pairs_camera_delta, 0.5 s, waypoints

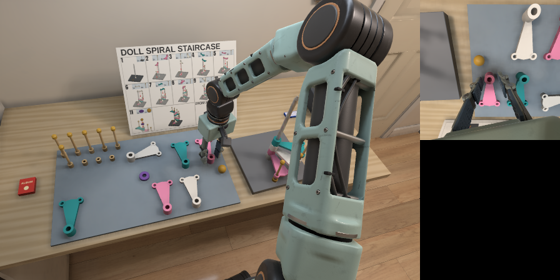R 3 50 903, -11 63 77, -85 35 -40, 42. Base. Camera 770, 10 -63 -77

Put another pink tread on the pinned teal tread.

position x=+0 y=+0 z=+0 grip=-22 | base forward=+0 left=+0 turn_left=+0.0
